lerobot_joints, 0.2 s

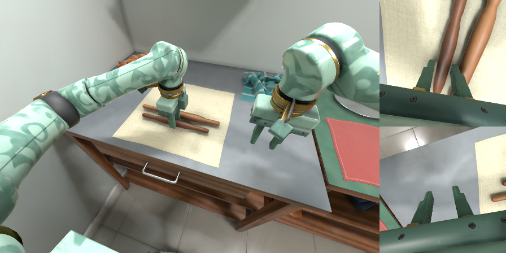R joints 104 28 -78 110 -133 126 -140, 488 -87 873, 0 0 -100, 5 100 0, 36. L joints 82 36 -61 104 124 -137 21, 538 181 805, 0 0 -100, 100 -2 0, 30. Torso joints 162. Base. Head 18 50. Camera 225 24 1188, 61 20 -77, 31 -95 0
{"right_j1.pos": 104.4, "right_j2.pos": 28.0, "right_j3.pos": -78.0, "right_j4.pos": 109.7, "right_j5.pos": -133.3, "right_j6.pos": 125.6, "right_j7.pos": -140.1, "right_grip.pos": 32, "left_j1.pos": 82.1, "left_j2.pos": 36.5, "left_j3.pos": -60.7, "left_j4.pos": 104.4, "left_j5.pos": 124.5, "left_j6.pos": -137.0, "left_j7.pos": 20.8, "left_grip.pos": 27, "t1.pos": 162.3, "forward.pos": 0.0, "left.pos": 0.0, "turn_left.pos": 0.0, "pan.pos": 18.1, "tilt.pos": 50.0}

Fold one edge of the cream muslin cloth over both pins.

{"right_j1.pos": 103.6, "right_j2.pos": 26.6, "right_j3.pos": -77.6, "right_j4.pos": 109.3, "right_j5.pos": -134.4, "right_j6.pos": 126.3, "right_j7.pos": -134.7, "right_grip.pos": 33, "left_j1.pos": 84.8, "left_j2.pos": 37.0, "left_j3.pos": -61.7, "left_j4.pos": 104.6, "left_j5.pos": 127.3, "left_j6.pos": -137.4, "left_j7.pos": 21.9, "left_grip.pos": 27, "t1.pos": 162.3, "forward.pos": 0.0, "left.pos": 0.0, "turn_left.pos": 0.0, "pan.pos": 18.1, "tilt.pos": 49.9}
